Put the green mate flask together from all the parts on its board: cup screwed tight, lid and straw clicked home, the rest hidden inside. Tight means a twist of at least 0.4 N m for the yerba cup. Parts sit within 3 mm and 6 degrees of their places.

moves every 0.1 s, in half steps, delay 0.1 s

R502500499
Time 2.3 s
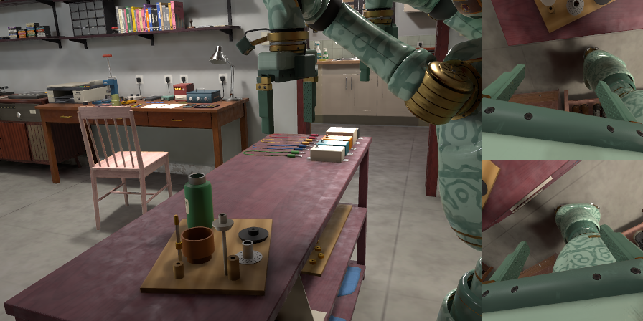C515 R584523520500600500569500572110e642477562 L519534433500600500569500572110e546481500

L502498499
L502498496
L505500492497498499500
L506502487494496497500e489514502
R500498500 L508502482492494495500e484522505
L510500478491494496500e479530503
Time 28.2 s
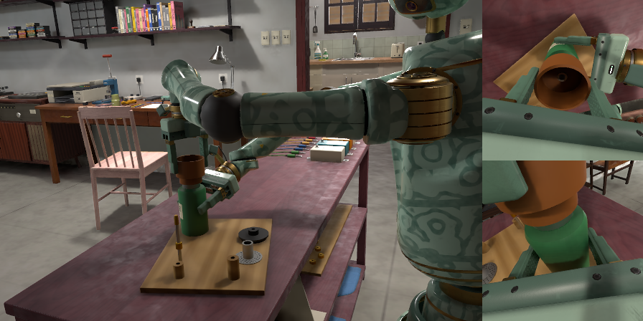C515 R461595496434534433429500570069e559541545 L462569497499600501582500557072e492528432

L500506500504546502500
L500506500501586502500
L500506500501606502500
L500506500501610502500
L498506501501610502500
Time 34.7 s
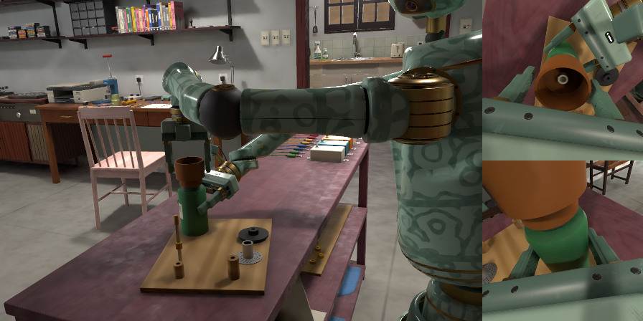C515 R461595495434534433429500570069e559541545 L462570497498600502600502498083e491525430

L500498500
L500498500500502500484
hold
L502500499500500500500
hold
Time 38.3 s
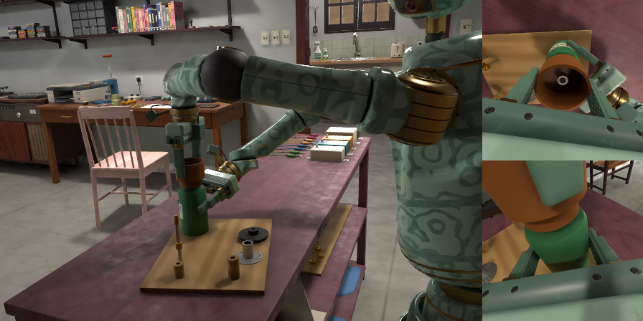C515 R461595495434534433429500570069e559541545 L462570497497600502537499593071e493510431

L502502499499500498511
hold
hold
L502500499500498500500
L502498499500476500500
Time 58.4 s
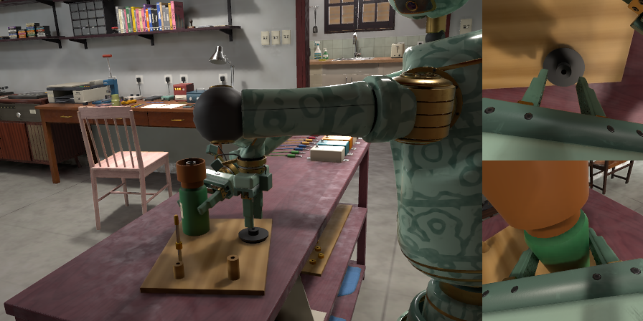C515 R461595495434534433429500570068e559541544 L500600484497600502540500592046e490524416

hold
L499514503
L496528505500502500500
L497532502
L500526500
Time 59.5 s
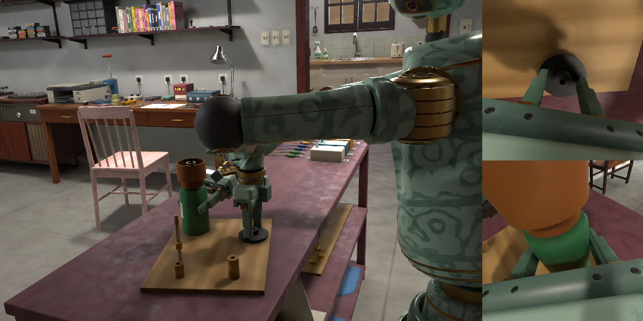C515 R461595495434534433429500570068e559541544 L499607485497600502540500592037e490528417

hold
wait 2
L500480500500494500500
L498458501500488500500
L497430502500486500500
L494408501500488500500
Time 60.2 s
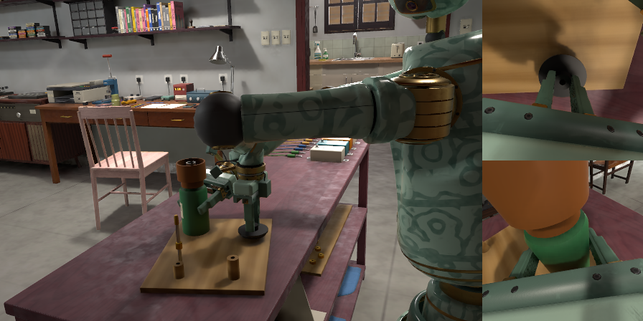C515 R461595495434534433428500570068e559541544 L499603485497600502536499593023e490526416

L489398504500488500500
L482396508500486500500
L472398512499486498500
L463400512499488498500
L453408519500488500500
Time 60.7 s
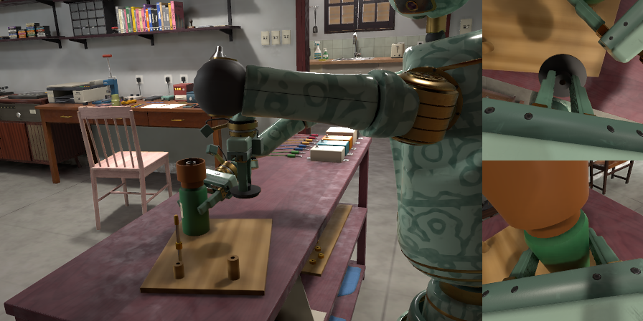C515 R461595495434534433428500570068e559541544 L495576486498600502524499597023e492512414

L440418524499486503500
L426434528498486501500
L414450532500488500500
L408476533501488502500
L411498534501488502500
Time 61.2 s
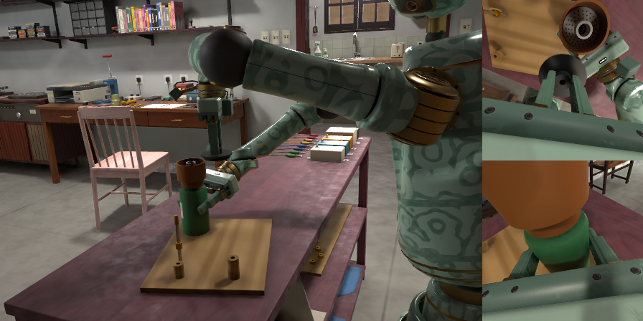C515 R461595495434535433429499570068e559541544 L478556493499600502513499599023e494502421

L434518525501488502500
L461528513500488504500
L484520505500492504500
L496508500
hold
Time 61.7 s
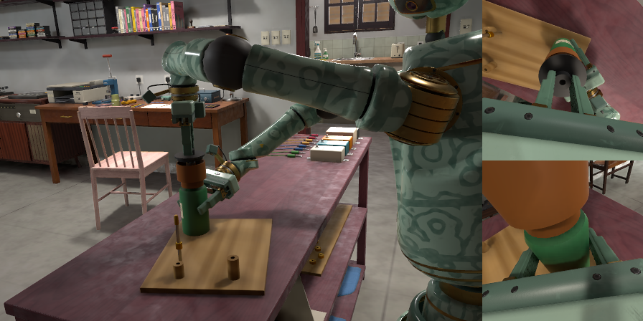C515 R461595495434535433429499570068e559541544 L463558498497600502502498600023e495505431

L500500500
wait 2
L502504499
L504506500
L504508500
L502506499
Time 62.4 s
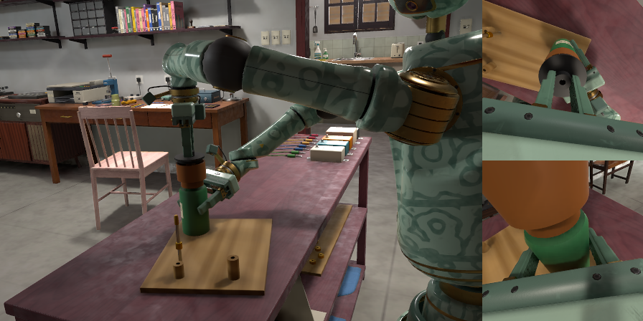C515 R461595495434535433429499570068e559541544 L463559498497600502502498600023e494505431

L500506500
L500506500
hold
hold
hold
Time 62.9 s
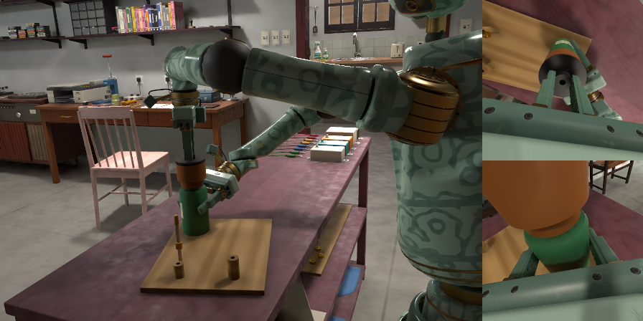C515 R461595495434534433428499570068e559541544 L463561498497600502502498600023e494506431

L502506499
L502512499
L500516500
L500520500
L500524500
L500530500
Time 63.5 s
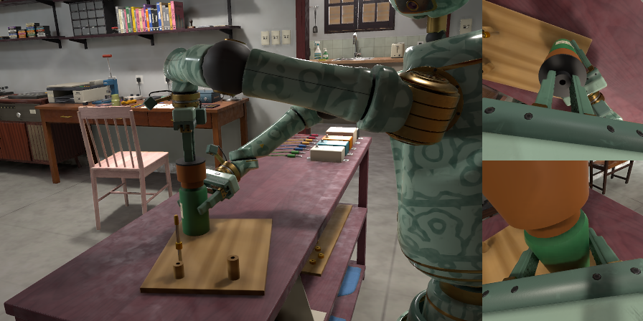C515 R461595495434535433429499570068e559541544 L463562498497600502502498600023e494507431

hold
L500530500499500498500
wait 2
L500522500
L500516500
L500508500
L500500500
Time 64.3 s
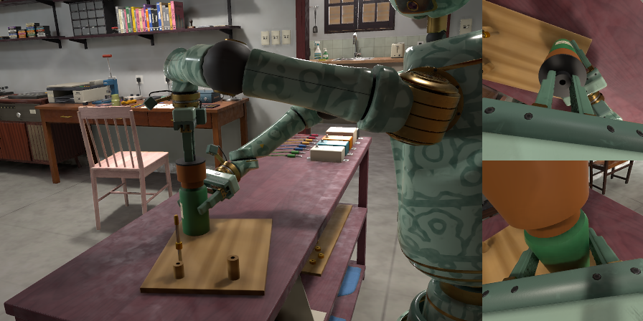C515 R461595495434534433429499570068e559541544 L463562498497600502502498600023e494507431

L500498500
L500496500
hold
hold
hold
L502498499500500500517
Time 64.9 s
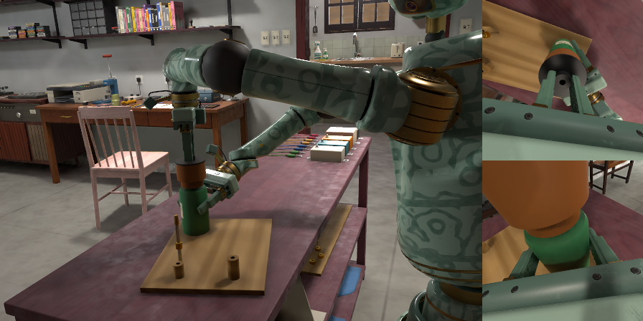C515 R461595495434534433429500570068e559541545 L463562498497600502502498600023e494507431

L502500499
hold
hold
hold
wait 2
L500482500
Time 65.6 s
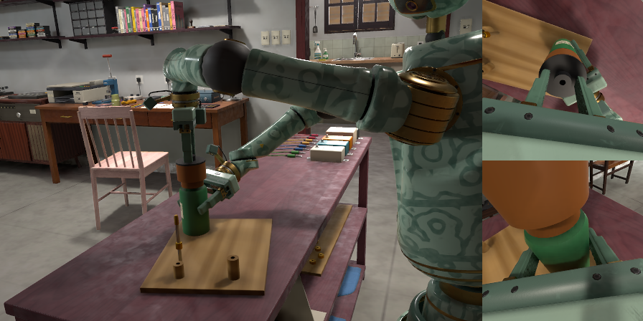C515 R461595495434534433429499570068e559541545 L463562498497600502502498600040e494507431

L500468496
L500466472
L497476444
L493492418
L493508405500500500492
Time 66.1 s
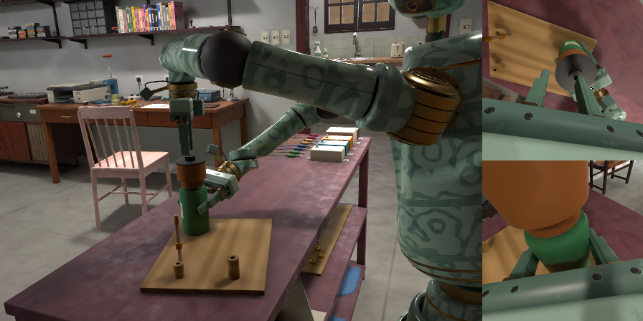C515 R461595495434534433429499570068e559541544 L462556489497600502502498600040e494503425

L495518401
L495524401499500498500
L496532403
L496538407
L497544416
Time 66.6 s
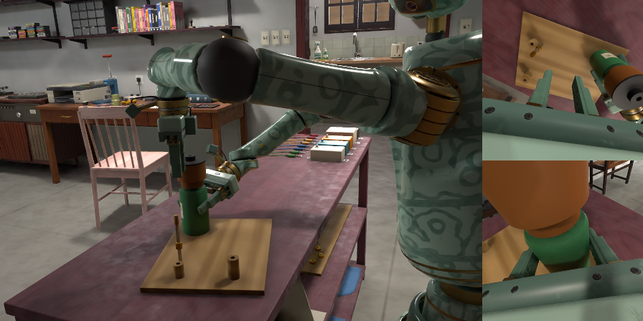C515 R461595495434534433429499570068e559541545 L461562463497600502502498600032e495506400

L496550426
L498548450
L499538475
L500520493
L502506499
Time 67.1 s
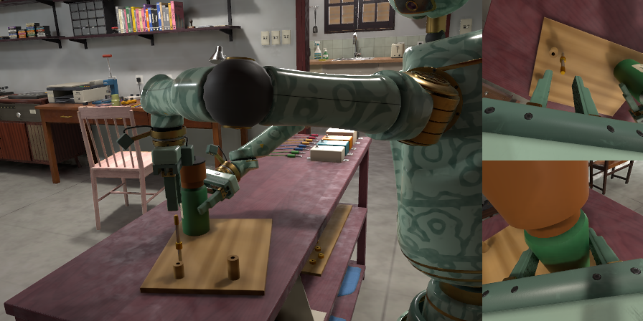C515 R461595495434534433429499570068e559541545 L460574449497600501502499600032e498513387

hold
hold
L497514502
L493534504
L497554502
L500568500502500499500
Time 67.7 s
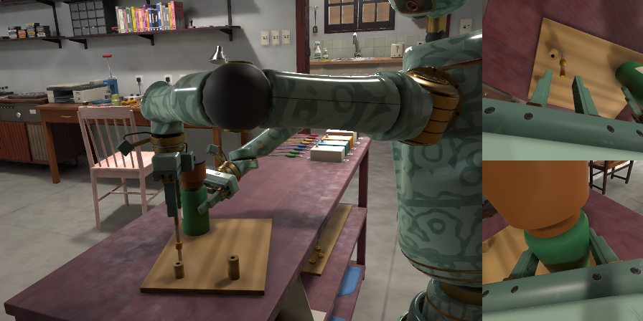C515 R461595495434534433429499570068e559541544 L459578449497600501502499600032e497514387

L502572499
L502564499
L502546499
L502530499
L500514500
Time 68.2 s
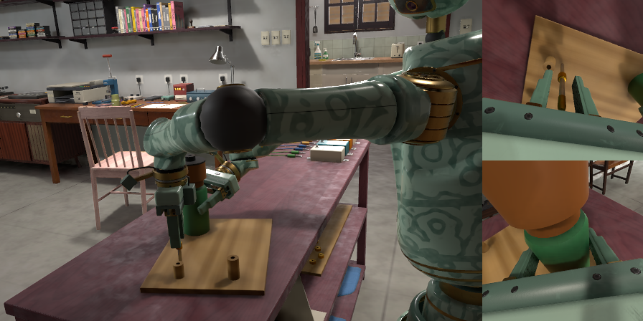C515 R461595495434534433429499570068e559541545 L459595449498600502502498600032e496522389

L500504500
hold
L500498500500500500476
hold
hold
hold
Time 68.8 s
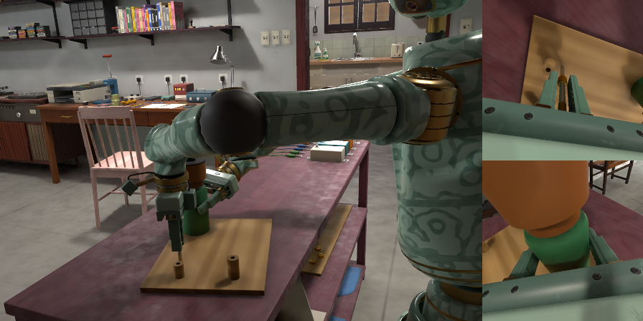C515 R461595495434534433429499570068e559541544 L459597449498600502502498600013e496523389

hold
L502500499500500500496
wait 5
L500480500500498500500
L499456503500496500500
L500426507500496500500
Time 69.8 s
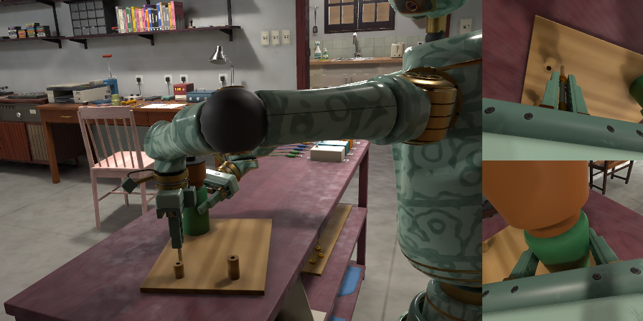C515 R461595495434534433429499570068e559541545 L459594449497600502501498600012e496522388

L499404514500496500500
L500398532498496501500
L504404554498496501500
L504412570500496500500
L504418577500494500500
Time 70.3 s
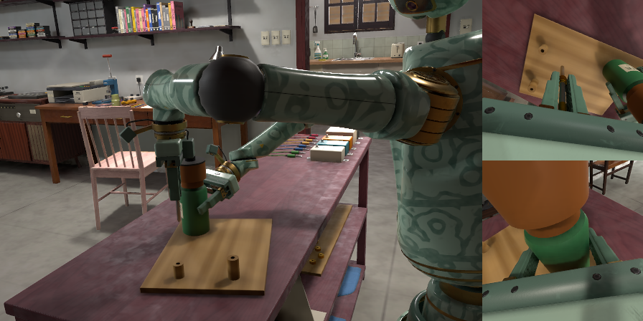C515 R461595495434534433429499570068e559541544 L460569458497600502497498600012e496512392

L504422581
L505426583500496500500
L507430586500496500500
L507434591500496500500
L506444594501496502500
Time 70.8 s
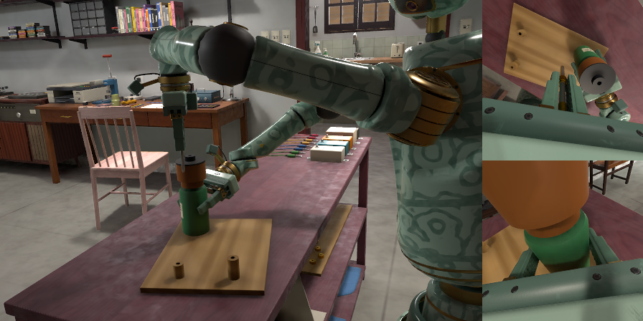C515 R461595495434534433429499570068e559541544 L461549481498600501493498600012e495501413

L505458588501496502500
L505484564501496502500
L503508537501496502500
L499512514
L499506503502498499500
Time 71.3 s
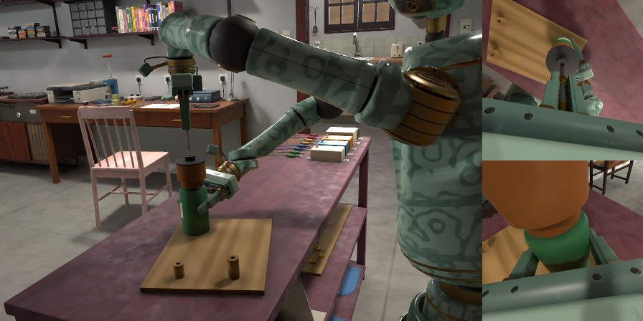C515 R461595495434534433429499570068e559541544 L463543498497600502489498599012e497497433

hold
hold
L502502499
L503506498
L502510496
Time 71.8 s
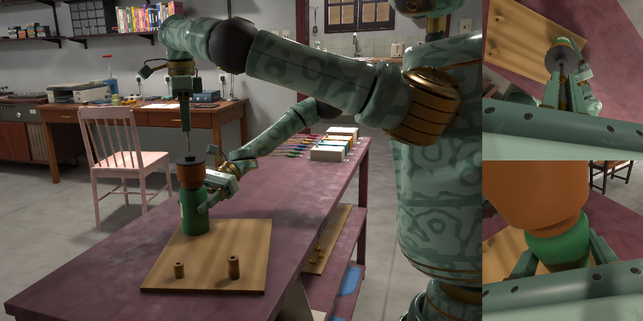C515 R461595495434534433429499570068e559541544 L463544498497600502489498599012e497498433

L501510497
L502510499
L503510501
hold
L500502500
